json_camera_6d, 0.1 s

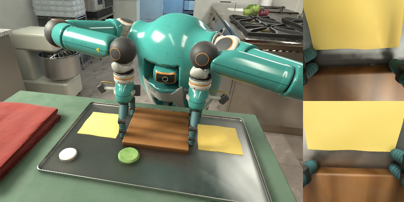R -81 67 686, -2 86 50, 7 -50 86, 100, tips 0 -60 145, 12 58 146, -12 58 146. L 129 87 657, -2 87 49, -25 48 -84, 100, tips 0 59 146, 12 -58 146, -12 -58 146. Camera 427, 2 -86 -50
{"right": {"position": [-0.081, 0.067, 0.686], "rotation": [-0.997, -0.056, 0.051, 0.073, -0.501, 0.862], "gripper": 0.100, "thumb": [0.000, -0.060, 0.145], "index": [0.012, 0.058, 0.146], "middle": [-0.012, 0.058, 0.146]}, "left": {"position": [0.129, 0.087, 0.657], "rotation": [0.969, 0.137, -0.205, -0.246, 0.476, -0.845], "gripper": 0.100, "thumb": [0.000, 0.059, 0.146], "index": [0.012, -0.058, 0.146], "middle": [-0.012, -0.058, 0.146]}}

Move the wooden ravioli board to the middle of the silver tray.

{"right": {"position": [-0.075, 0.068, 0.685], "rotation": [-0.997, -0.049, 0.055, 0.073, -0.498, 0.864], "gripper": 0.101, "thumb": [0.000, -0.061, 0.145], "index": [0.012, 0.058, 0.146], "middle": [-0.012, 0.056, 0.147]}, "left": {"position": [0.123, 0.086, 0.658], "rotation": [0.967, 0.152, -0.205, -0.254, 0.474, -0.843], "gripper": 0.100, "thumb": [0.000, 0.060, 0.145], "index": [0.012, -0.058, 0.147], "middle": [-0.012, -0.058, 0.146]}}
